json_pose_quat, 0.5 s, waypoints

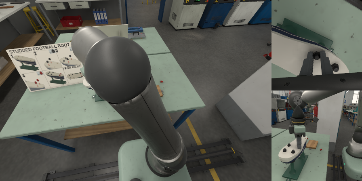R 445 287 179, 0 0 -100, -52 86 0, 15. Camera 6 138 631, 60 -10 -79, -16 -99 0
{"arm": {"position": [0.445, 0.287, 0.179], "rotation": [0.000, 0.268, -0.963, 0.000], "gripper": 0.015}}

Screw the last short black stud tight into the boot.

{"arm": {"rotation": [0.000, 0.265, -0.964, 0.000], "gripper": 0.026}}
